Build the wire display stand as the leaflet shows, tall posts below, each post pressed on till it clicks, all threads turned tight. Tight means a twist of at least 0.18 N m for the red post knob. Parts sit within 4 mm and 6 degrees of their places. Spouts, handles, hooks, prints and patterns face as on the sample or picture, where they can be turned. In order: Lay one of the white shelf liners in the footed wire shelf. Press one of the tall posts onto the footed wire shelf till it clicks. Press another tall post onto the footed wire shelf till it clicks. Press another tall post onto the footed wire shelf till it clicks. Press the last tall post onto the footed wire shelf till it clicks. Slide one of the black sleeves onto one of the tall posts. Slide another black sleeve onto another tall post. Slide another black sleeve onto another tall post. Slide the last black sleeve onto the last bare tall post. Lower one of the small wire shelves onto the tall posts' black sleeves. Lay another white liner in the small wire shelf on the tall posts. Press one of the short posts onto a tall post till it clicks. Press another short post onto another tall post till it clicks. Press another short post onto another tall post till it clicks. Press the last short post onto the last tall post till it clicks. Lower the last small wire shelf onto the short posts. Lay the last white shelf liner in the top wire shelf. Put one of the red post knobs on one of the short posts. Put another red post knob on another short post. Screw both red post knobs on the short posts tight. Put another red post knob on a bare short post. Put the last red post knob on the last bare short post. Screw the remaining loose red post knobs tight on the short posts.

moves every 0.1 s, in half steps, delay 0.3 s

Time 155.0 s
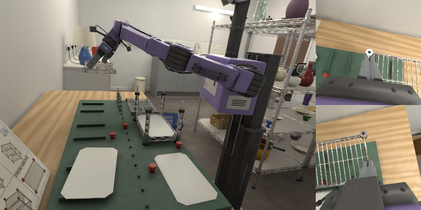C518 R423534534455588487472500596004e519509581 L424534471441579483472500596003e521510431

R514486490 L512490489500500503500 B460497565
R509490491 L509494491 B462497562
R500500500500498500500 B469498550
B481499531
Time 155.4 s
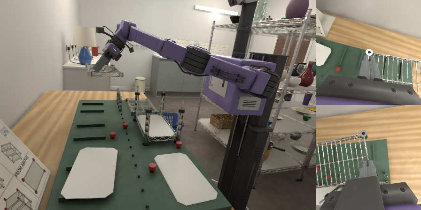C518 R432535515457588482461500592004e521509574 L439534453444579476461500592003e536510425

R491506509 L491504509
R493504507 L493502507
hold
hold
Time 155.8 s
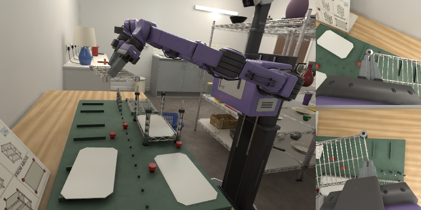C518 R443533493459588476450500586004e524509562 L459533432446579470450499586003e561510416

R506494502500500500500
hold
hold
hold
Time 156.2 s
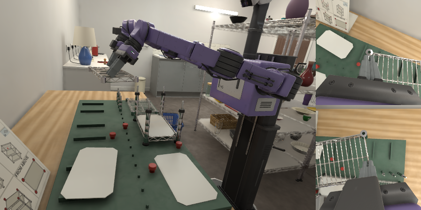C518 R442534494459588476450500586004e524509562 L457534433447579469450500587003e561510416

hold
R503498500 L501498498
hold
hold
